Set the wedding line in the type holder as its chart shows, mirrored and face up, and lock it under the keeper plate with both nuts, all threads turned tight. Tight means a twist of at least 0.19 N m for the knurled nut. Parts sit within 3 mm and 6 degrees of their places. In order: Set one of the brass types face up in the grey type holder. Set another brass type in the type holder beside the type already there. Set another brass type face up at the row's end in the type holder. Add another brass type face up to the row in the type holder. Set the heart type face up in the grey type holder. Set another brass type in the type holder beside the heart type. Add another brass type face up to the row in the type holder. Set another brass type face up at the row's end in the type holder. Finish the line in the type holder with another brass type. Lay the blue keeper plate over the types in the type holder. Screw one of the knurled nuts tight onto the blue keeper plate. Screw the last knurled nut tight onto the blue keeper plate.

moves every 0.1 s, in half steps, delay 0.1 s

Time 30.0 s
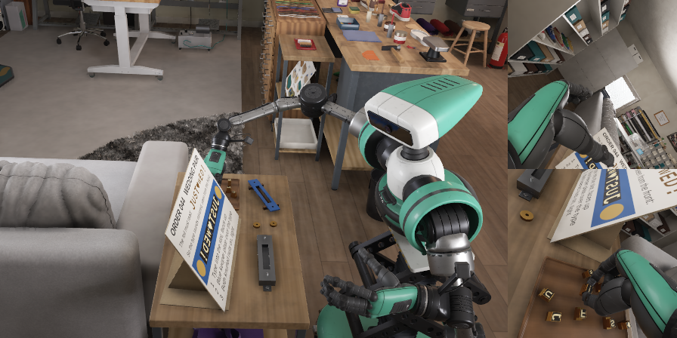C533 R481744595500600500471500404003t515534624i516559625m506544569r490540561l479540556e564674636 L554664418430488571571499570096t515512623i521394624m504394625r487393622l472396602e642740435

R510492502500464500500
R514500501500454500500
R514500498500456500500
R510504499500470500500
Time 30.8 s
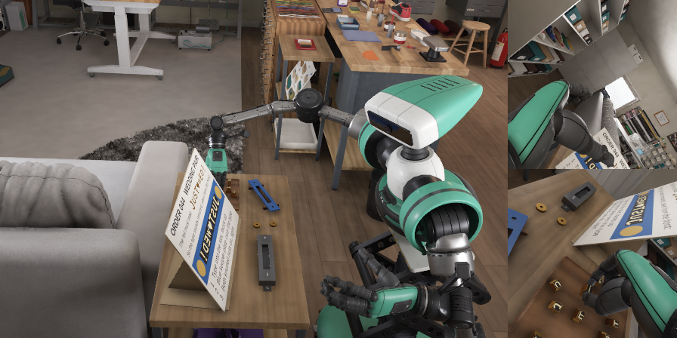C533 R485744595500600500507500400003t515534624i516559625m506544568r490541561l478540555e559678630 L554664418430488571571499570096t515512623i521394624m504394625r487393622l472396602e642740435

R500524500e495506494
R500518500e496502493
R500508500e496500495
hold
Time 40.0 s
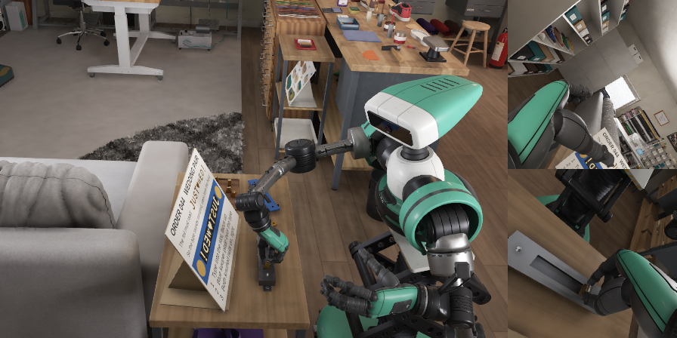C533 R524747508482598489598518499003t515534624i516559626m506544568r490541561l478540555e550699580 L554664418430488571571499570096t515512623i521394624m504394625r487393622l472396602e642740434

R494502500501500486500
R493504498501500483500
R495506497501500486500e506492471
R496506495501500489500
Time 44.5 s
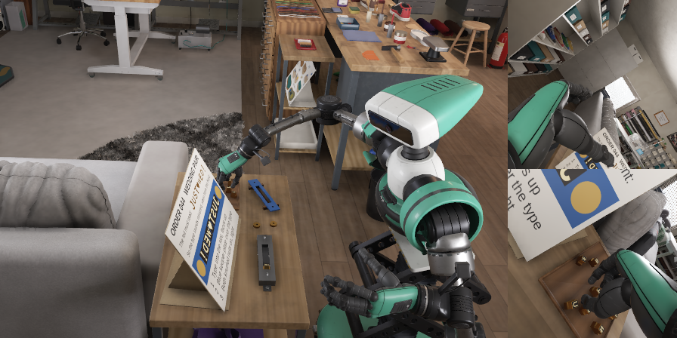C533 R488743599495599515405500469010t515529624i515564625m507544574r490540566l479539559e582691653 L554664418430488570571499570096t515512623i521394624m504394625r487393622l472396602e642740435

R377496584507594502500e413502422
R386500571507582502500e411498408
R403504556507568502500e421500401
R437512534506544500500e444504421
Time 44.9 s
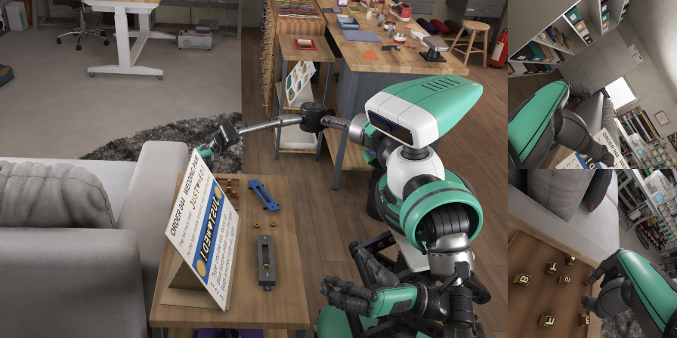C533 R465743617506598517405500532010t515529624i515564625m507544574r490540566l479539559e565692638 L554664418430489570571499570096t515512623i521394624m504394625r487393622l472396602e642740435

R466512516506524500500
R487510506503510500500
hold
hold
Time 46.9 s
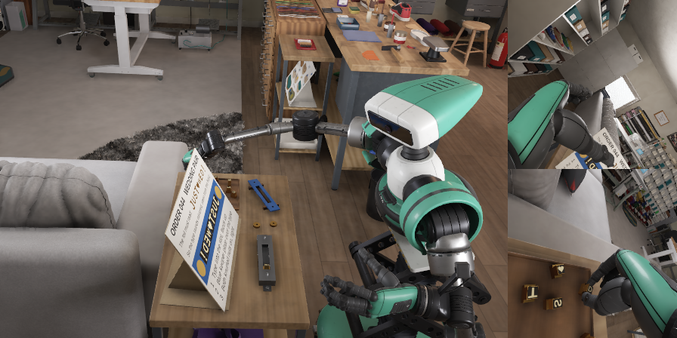C533 R459751623509598518412500547003t515533625i516559626m507544574r490540566l479539559e558695627 L554664418430488571571499570096t515512623i521394624m504394625r487393622l472396602e642740435

Rm500500497r500500497l500500498
Rt501506499i501495499
R500494500t500506499m500500497r500500497l501500498
R500486500m500500497r500501498l501501498
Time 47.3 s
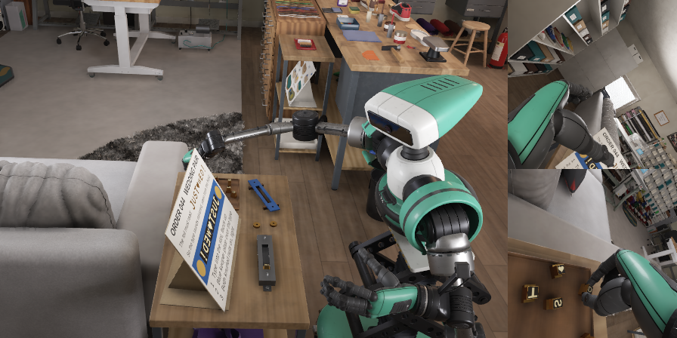C533 R459751623509598518412500547003t515533624i516559626m507544571r490540563l478539557e558695627 L554664418430488571571499570096t515512623i521394624m504394625r487393622l472396602e642740435

R501472502r500501498
R503462500
R504460499500498500500
R507466496500492500500
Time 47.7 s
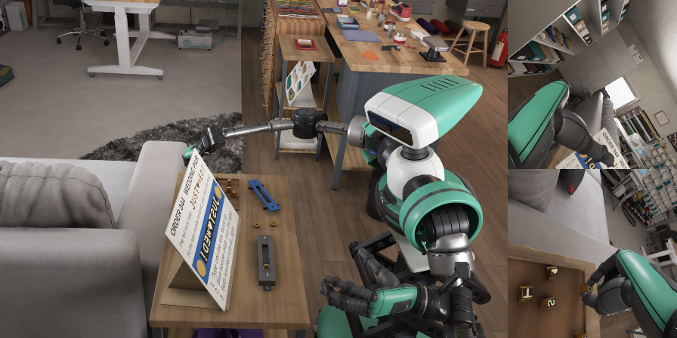C533 R459745622509598518412499547003t515534624i516559626m507544569r490541561l479540556e558694628 L554664418430488571571499570096t515512623i521394624m504394625r487393622l472396602e642740435

R525480486500478497500
R549492473500460497500
R574498459502436496500e563494581
R593498445500418494500e575490583
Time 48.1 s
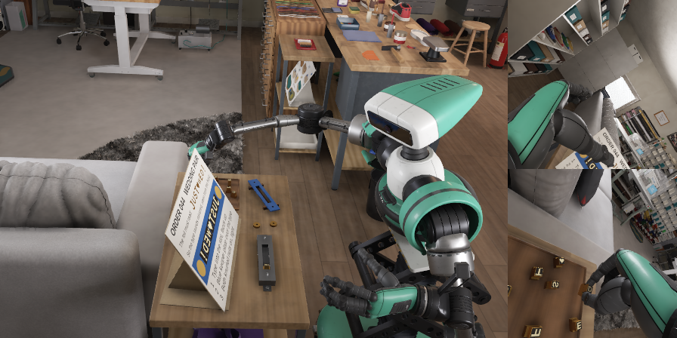C533 R466741618506598520404500527003t515534624i516559626m507544569r490541561l479540556e563692635 L554664418430488571571499570096t515512623i521394624m504394625r487393622l472396602e642740435

R601498436500408494500e577494573
R600498429500404494500e567492555
R594502423503404495500e550492539
R589500419503404495500
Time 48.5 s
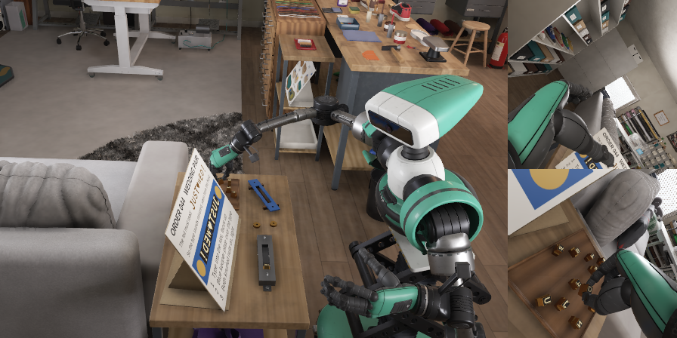C533 R486741604494597523408504462003t515534624i516559626m507544569r490541561l479540556e579691650 L554664418430488571571499570096t515512623i521394624m504394625r487393622l472396602e642740435

R583500416503404495500
R579498412503402497500
R574498408503402497500
R567498404503404497500
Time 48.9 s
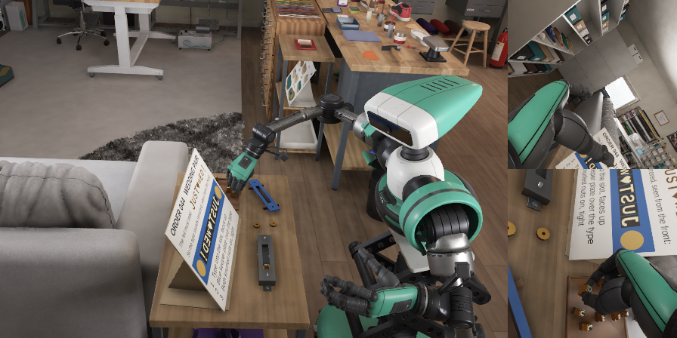C533 R502741586481596519455508411003t515534624i516559626m507544569r490541561l479540556e584690654 L554664418430488571571499570096t515512623i521394624m504394625r487393622l472396602e642740434

R560500399503404500500e457508469
R558500396503404500500e445510455
R552498393504404502500e433512442
R547500387503404503500e426514424
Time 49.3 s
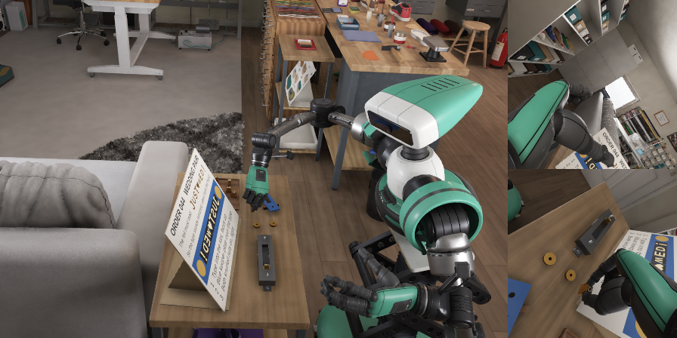C533 R514740564471596505522512403003t515534624i516559626m507544569r490541561l479540556e576692648 L554664418430488570571499570096t515512623i521394624m504394625r487393622l472396602e642740435

R539500383503404503500t501504499l500500499e421514407
R533496380500404503500e422510387
R528500377500404503500e426510370
R521498375500408506500e438502357
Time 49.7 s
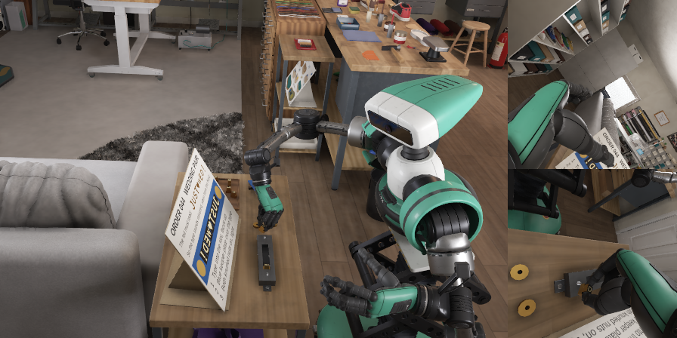C533 R522740538472595486580514441003t515534625i516559626m507544569r490541561l479540555e559695629 L554664418430488570571499570096t515512623i521394624m504394625r487393622l472396602e642740435

R516502385500418506500e454500357
R511502400498430504500e473496369
R507510432500452503500e486498406
R504510462500474503500
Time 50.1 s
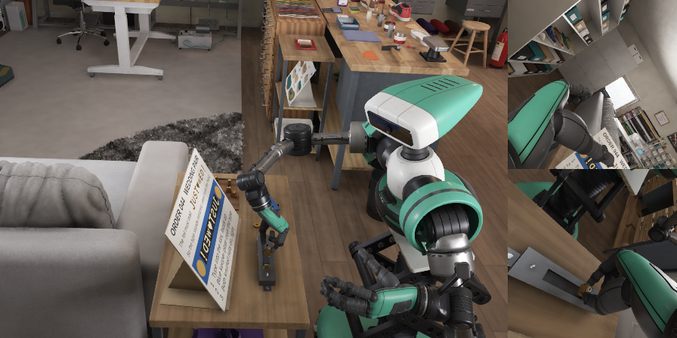C533 R525741514482594472598517493003t515533625i516559626m507544569r490541561l479540555e549695600 L554664418430488570571499570096t515512623i521394624m504394625r487393622l472396602e642740435

R501508486498490501500
hold
R500500500
hold
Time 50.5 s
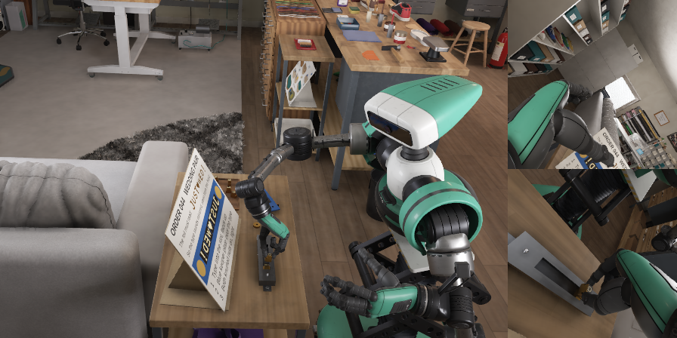C533 R525743511483594471598517501003t515533625i516559626m507544569r490541561l479540555e548695593 L554664418430488571571499570096t515512623i521394624m504394625r487393622l472396602e642740434

hold
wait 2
R498500501500500497500
R497504500500502494500
R497506500
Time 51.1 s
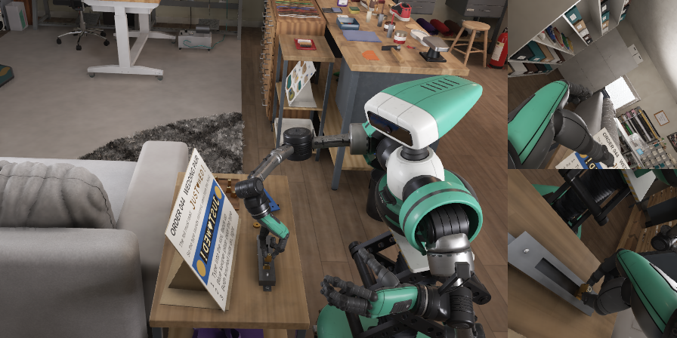C533 R525743511485594471599516500003t515533625i516559626m507544569r490541561l479540555e548695593 L554664418430488571571499570096t515512623i521394624m504394625r487393622l472396602e642740434

R497508500
R499508498
R500510500
R500508500
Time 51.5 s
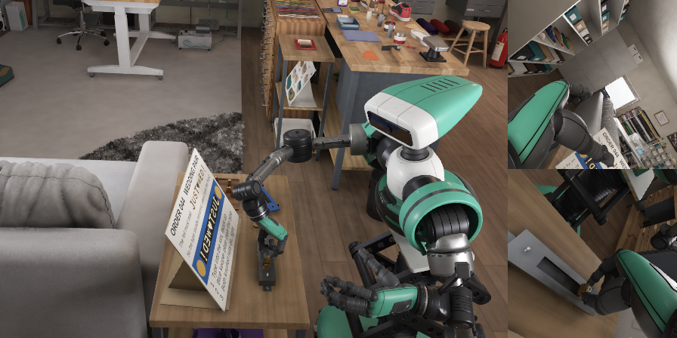C533 R524745511485595471599515500003t515533625i516559626m507544569r490541561l479540555e548696592 L554664418430488571571499570096t515512623i521394624m504394625r487393622l472396602e642740434

R498508501
R500506500
hold
R503502500500500497500
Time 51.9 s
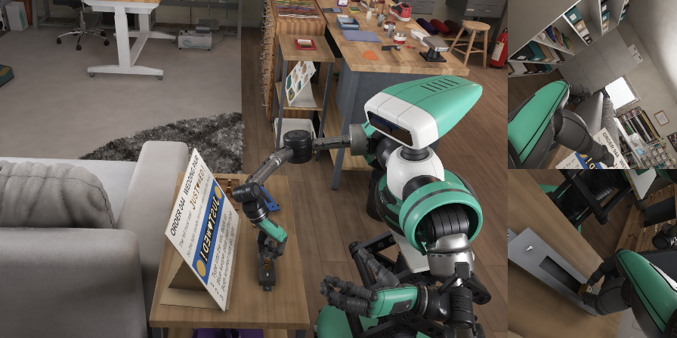C533 R524747511485595471599515500003t515533625i516559626m507544569r490541561l479540555e548697592 L554664418430488571571499570096t515512623i521394624m504394625r487393622l472396602e642740434

hold
R499502498501500492500
R496502498501500486500
R494504500500500484500
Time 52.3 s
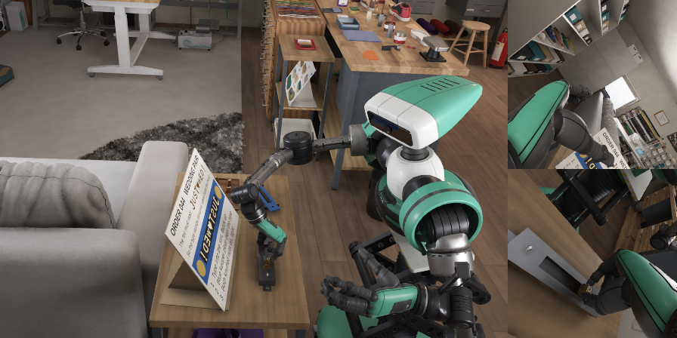C533 R524747511490595471599510500003t515533625i516559626m507544569r490541561l479540555e548698591 L554664418430488571571499570096t515512623i521394624m504394625r487393622l472396602e642740434

R493506498500500484500
R495506494501500486500
R498506491502500490500
R499504493508500493500
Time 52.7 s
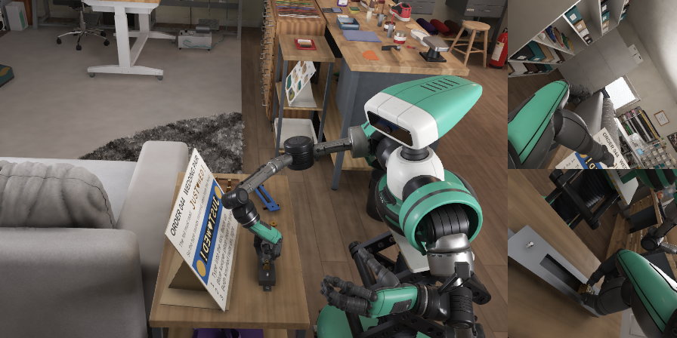C533 R523749510500596471600499499003t515533625i516559626m507544569r490541561l479540555e549699585 L554664418430488570571499570096t515512623i521394624m504394625r487393622l472396602e642740434

R499502496511500498500
R499500496508500501500
R500500497
hold
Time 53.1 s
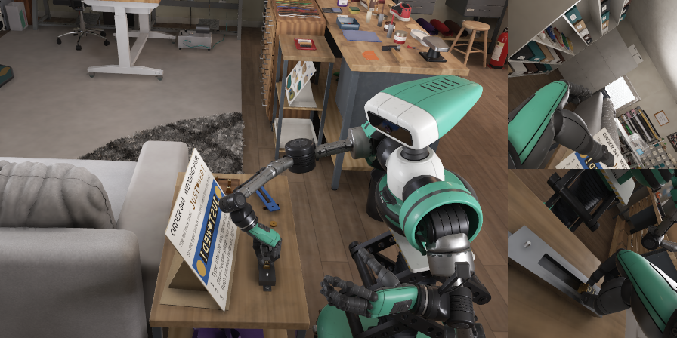C533 R523749510502597477600497499003t516533625i516559626m507544569r490541561l479540555e549699580 L554664418430488571571499570096t515512623i521394624m504394625r487393622l472396602e642740434

hold
Rt500502499i500498499
Rt500499500i500499500
Ri500501500
Rt500498500i500502500
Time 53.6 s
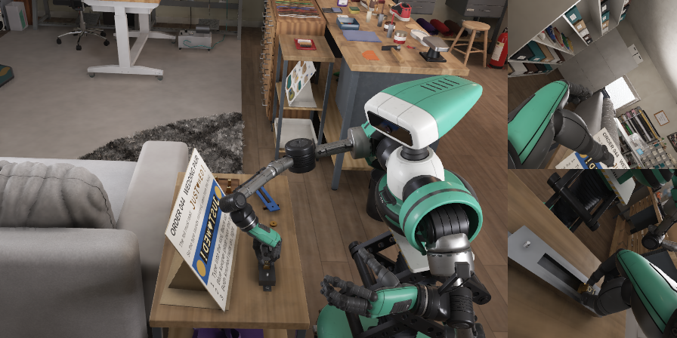C533 R523749510502597477600498499004t516533624i516559626m507544569r490541561l479540555e549699580 L554664418430488571571499570096t515512623i521394624m504394625r487393622l472396602e642740434

Rt500498500i500502500
Rt500497500i500503500
Rt499494500i499505500m500500502r500500502l500500502
hold
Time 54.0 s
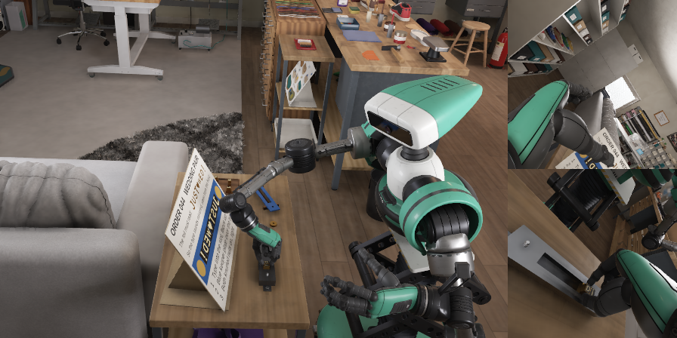C533 R523749509502597477600498499007t516531624i516561626m507544569r490541561l479540555e549699580 L554664418430488570571499570096t515512623i521394624m504394625r487393622l472396602e642740434

Rt499495500m500500502
Rm500500502r500500502l500500502
R500498500i500500499m500500502
R500494500t499500500r500500502
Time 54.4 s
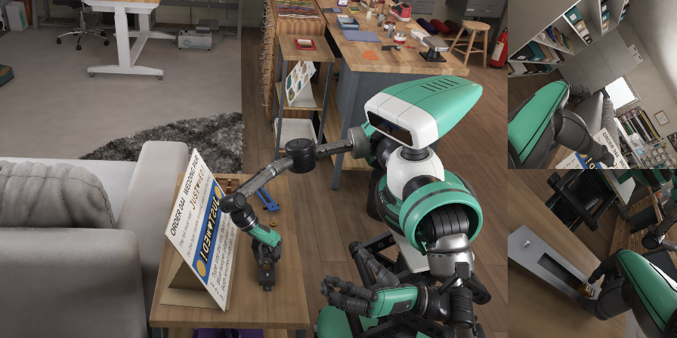C533 R523749509502597477600498499014t515525624i515565626m507544572r490541564l478540557e549699580 L554664418430488571571499570096t515512623i521394624m504394625r487393622l472396602e642740434

R500486503t500503500m499500502r500500502l500499501
R500476506500502500500
R499476520500514500500e493488538
R496482544502530499500t500502500l501499501
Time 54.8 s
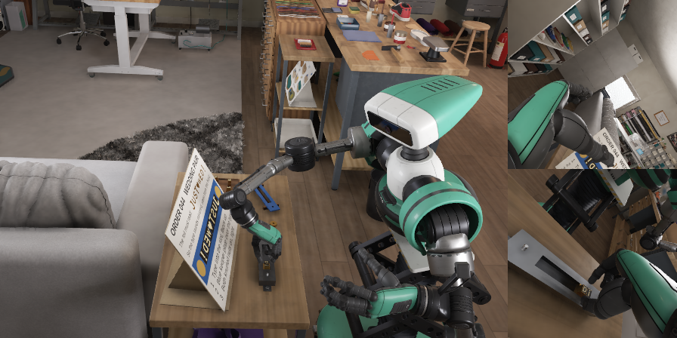C533 R523746510502597476600498498012t515528624i516565625m506544574r490541566l478539559e549698581 L554664418430488571571499570096t515512623i521394624m504394625r487393622l472396602e642740434

R491490575500550500500t500501500
R486496603500568500500
R481498621500582500500e537508675
R478498626500588500500e557498668
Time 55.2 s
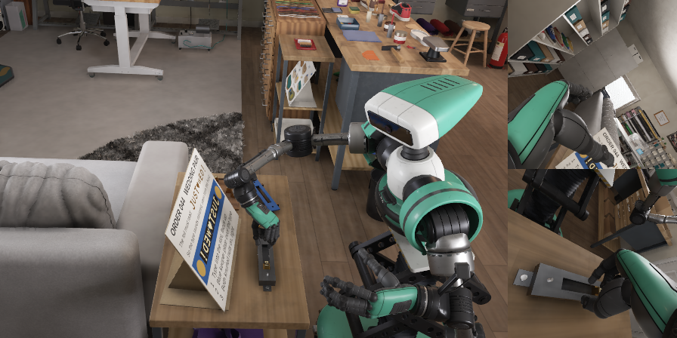C533 R520744527492597479591499458011t515529624i516565625m506544574r491541566l479539560e550699604 L554664418430488571571499570096t515512623i521394624m504394625r487393622l472396602e642740435

R472496626500588500500e572494649
R466496623498588501500e581488629
R462500621500588500500e582484609
R457498618500588500500e581480589
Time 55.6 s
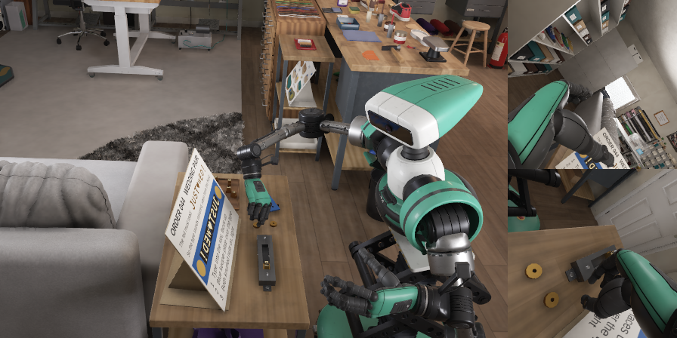C533 R514743554479597488547499411011t515529624i516565625m506544574r491541566l479539560e565697636 L554664418430488571571499570096t515512623i521394624m504394625r487393622l472396602e642740435

R453498616500588500500e579480572
R449498614500588500500e570476556
R446498614500588500500
R440498611501588502500
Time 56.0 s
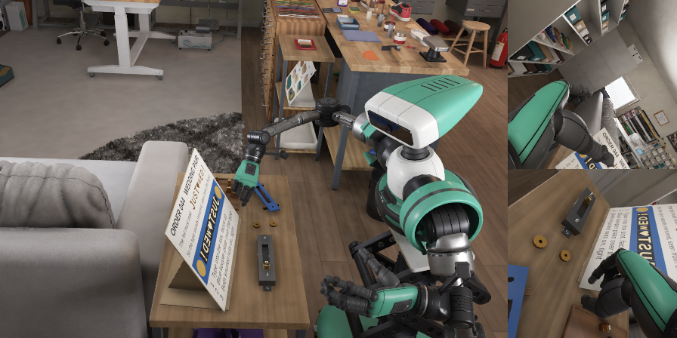C533 R504743580476597502483498401011t515529624i516565625m506544574r491541566l479539560e581693652 L554664418430488571571499570096t515512623i521394624m504394625r487393622l472396602e642740435

R436498609503590500500
R431496609503590500500
R428496606503586500500
R428498600503582500500
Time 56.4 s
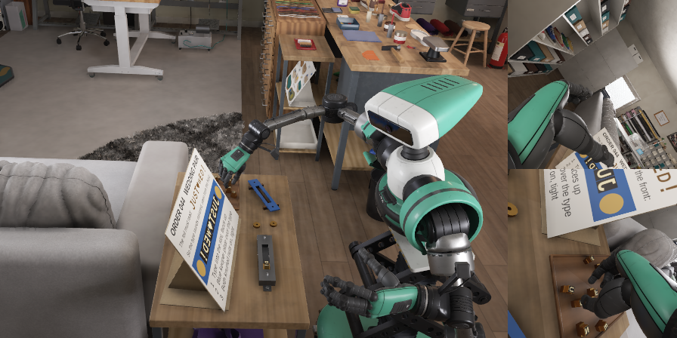C533 R491742604483597516427499432011t515529624i516565625m506544574r491541566l479539560e588691656 L554664418430488570571499570096t515512623i521394624m504394625r487393622l472396602e642740435

R437504582503570500500
R452510558503550500500
R471512534503530500500
R488510513501514502500
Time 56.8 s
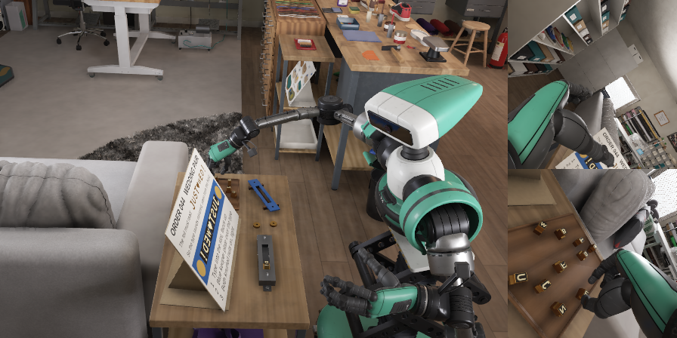C533 R480744620493597522404500470011t515529624i516565625m506544574r491541566l479539560e583692653 L554664418430488570571499570096t515512623i521394624m504394625r487393622l472396602e642740435

R497508503501504502500e496496498
hold
hold
hold
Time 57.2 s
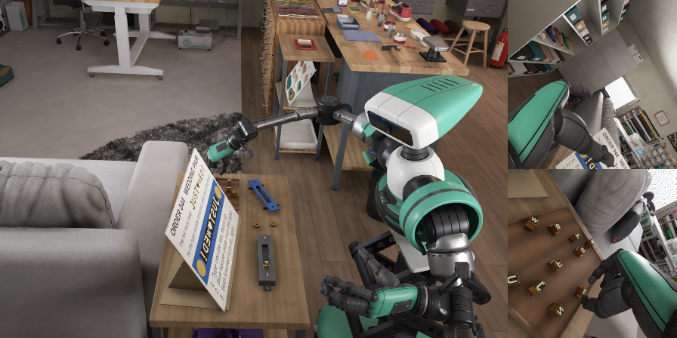C533 R479745621493597523403499474011t515529624i516565625m506544574r491541566l479539560e582691653 L554664418430488571571499570096t515512623i521394624m504394625r487393622l472396602e642740434

R500498503
R500500506
R497506508
R495514510
R498520507
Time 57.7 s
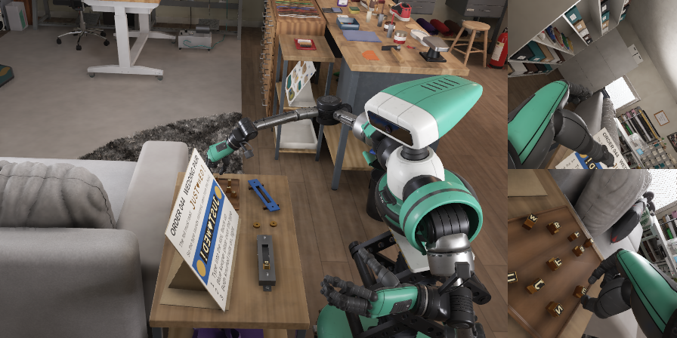C533 R479746622493597523403499474011t515529624i516565625m506544574r491541566l479539560e582692653 L554664418430488571571499570096t515512623i521394624m504394625r487393622l472396602e642740434

R500522503
R501518502
R500510500t500502500i499499500
Rt500505500i500497500
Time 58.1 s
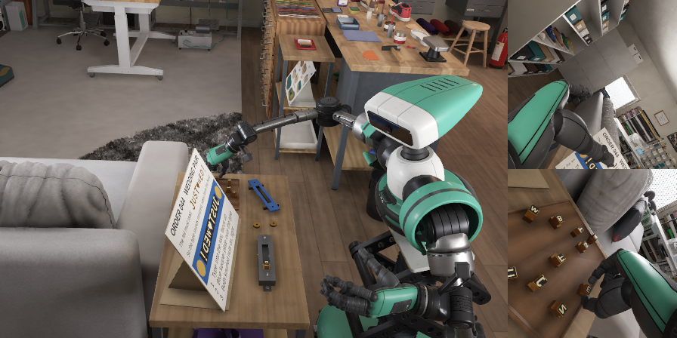C533 R479750623493597523403499474011t515529624i516565625m506544574r491541566l479539560e582693653 L554664418430488571571499570096t515512623i521394624m504394625r487393622l472396602e642740434

hold
Rt500504500i500496500
Rt500504500i500496500
Rt500504500
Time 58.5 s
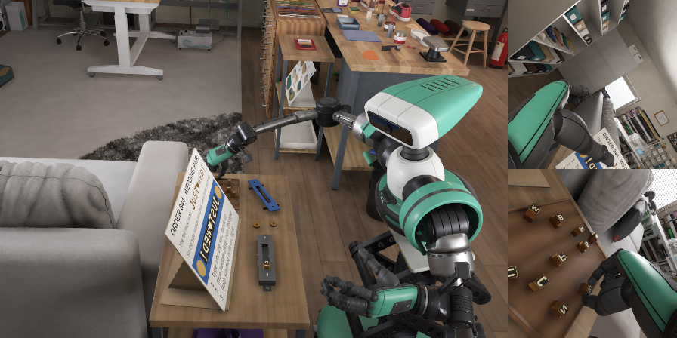C533 R479750623493597523403499474005t515533624i516562625m506544574r491541566l479539560e582693652 L554664418430488571571499570096t515512623i521394624m504394625r487393622l472396602e642740434

Rt500501500i500499500
Rt500504499i500497499m500499499r500500498l500501499
Rm500500497r500500497l500500498
R500494500t501505499i501495499l500500497
R500488500m500500497r499500497
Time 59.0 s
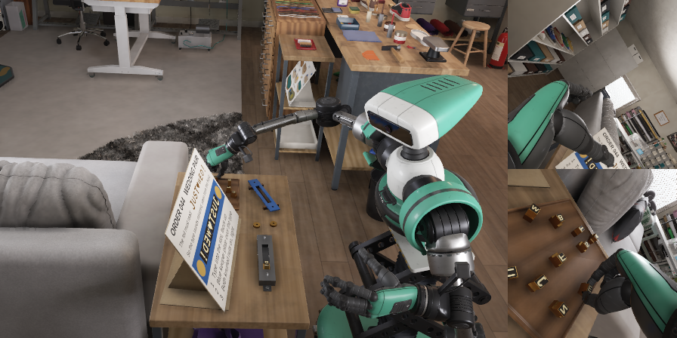C533 R479750623493597523403499474003t515535625i516560625m506544572r491541564l479539558e582693652 L554664418430488571571499570096t515512623i521394624m504394625r487393622l472396602e642740434

R502472499m500500497l500501498
R502462499500498500500r500501498
R503460497
R505468493502494499500
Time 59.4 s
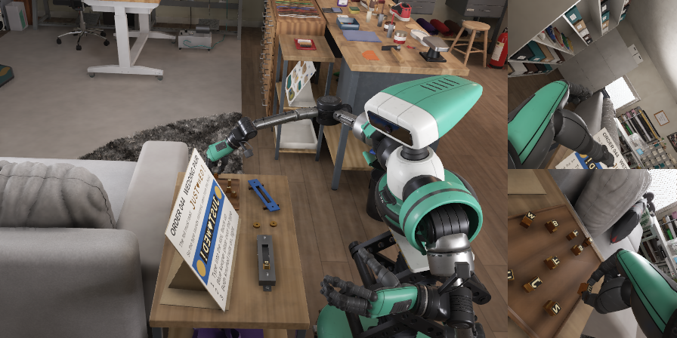C533 R479744623493597523404499473003t515535625i516560626m506544569r490541561l479540556e582692653 L554664418430488571571499570096t515512623i521394624m504394625r487393622l472396602e642740434

R516480476502478499500
R531490454502460499500
R549498428503438497500
R560498410505422496500
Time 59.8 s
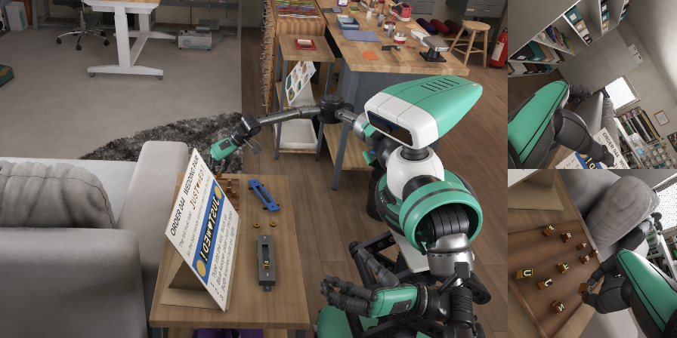C533 R483741616489597523411501454003t515535625i516560626m506544569r490541561l479540556e584691654 L554664418430488571571499570096t515512623i521394624m504394625r487393622l472396602e642740434

R563498396506414498500e501496502
R565498392506410498500e489498494
R564498388504408499500e477504486
R563498386504406499500e467510478
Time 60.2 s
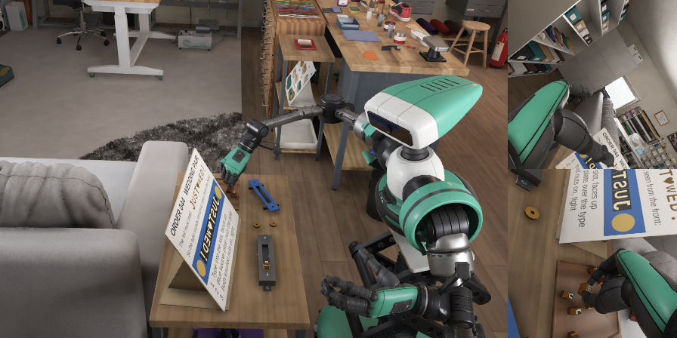C533 R496740594477596517456506410002t515535625i516560626m506544569r490541561l479540556e585690654 L554664418430488571571499570096t515512623i521394624m504394625r487393622l472396602e642740434

R560500386506406500500e451510466
R556500385504408502500
R554500383504408502500
R553500382504408502500
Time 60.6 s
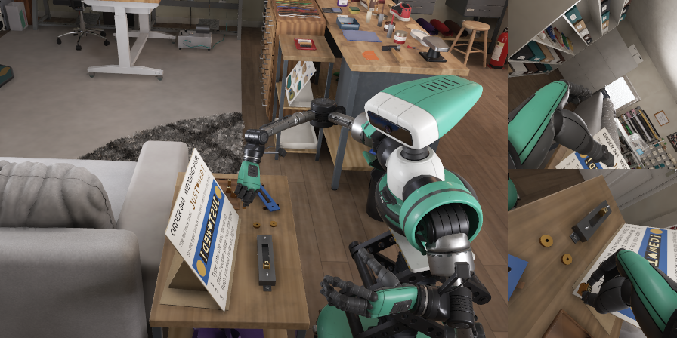C533 R507740569469595503522510403002t515535625i516560626m506544569r490541561l479540556e576692648 L554664418430488570571499570096t515512623i521394624m504394625r487393622l472396602e642740435

R549498380503408503500
R546498380501408504500e428506403
R543498380501410504500e433500391
R540498379501412507500e440500377
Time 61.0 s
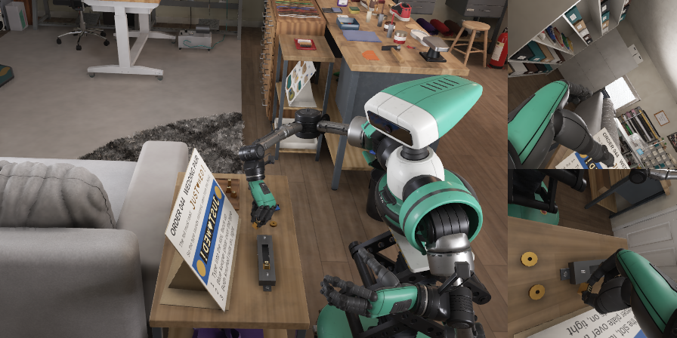C533 R517740543471594484578514438002t515535625i516560626m506544569r490541561l479540556e561695631 L554664418430488570571499570096t515512623i521394624m504394625r487393622l472396602e642740434

R536500386500416506500e451502375
R529504397498426504500e467500380
R520508426498448504500
R511510455498468504500
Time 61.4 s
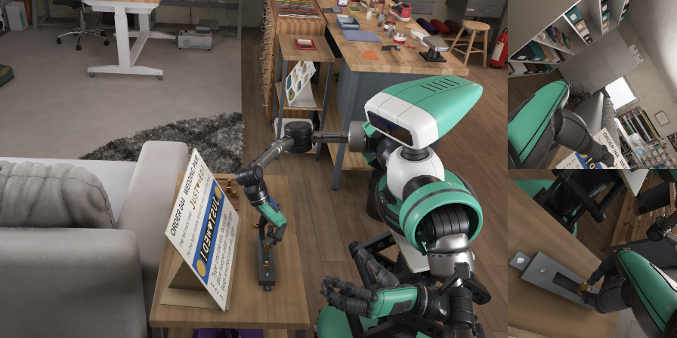C533 R524741519481593469598516491002t515535625i516560626m506544569r490541561l479540556e550696606 L554664418430488570571499570096t515512623i521394624m504394625r487393622l472396602e642740435

R507508481498486501500
R502504493498496501500
hold
R500500500500500500500
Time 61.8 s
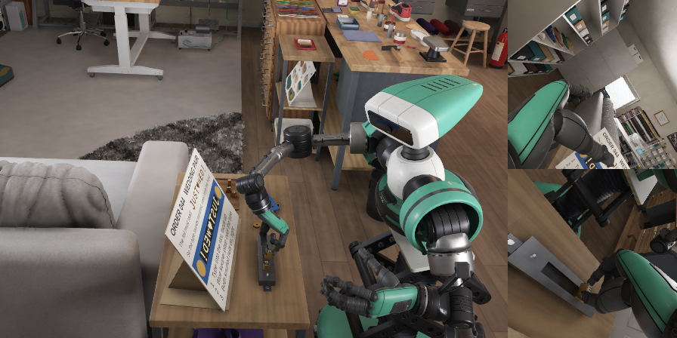C533 R525742515483593467598518500002t515535625i516560626m506544569r490541561l479540556e549696598 L554664418430488571571499570096t515512623i521394624m504394625r487393622l472396602e642740435

hold
hold
R498500501
R496502498
R496504495
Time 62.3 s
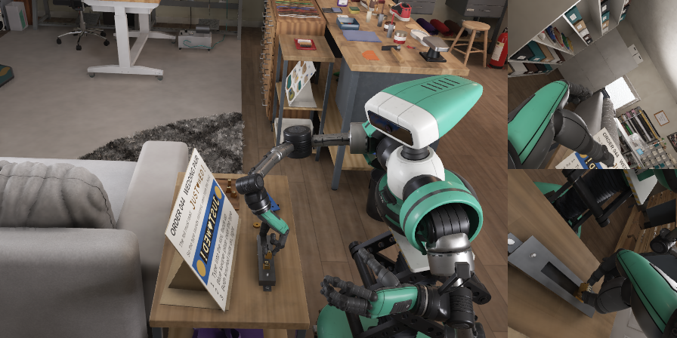C533 R525743514483593467598518500002t515535625i516560626m506544569r490541561l479540556e549696598 L554664418430488570571499570096t515512623i521394624m504394625r487393622l472396602e642740435

R497508497
R499510498
R500510500
R500508500
